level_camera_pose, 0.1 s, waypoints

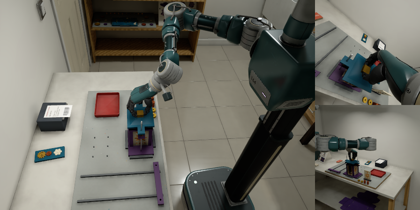R -26 717 656, 0 100 0, -100 0 -10, 21, tips 15 29 124, 24 66 125, 6 66 125, -10 40 63, -21 39 57. Base. Camera 916, 4 71 70, 100 -6 0
R494679414500600500400500490021t500500500i500500500m500500500r500500500l500500500 B500500500

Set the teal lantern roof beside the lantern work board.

R494679414501600499400501491007t502517495i499492498m500492497r500500498
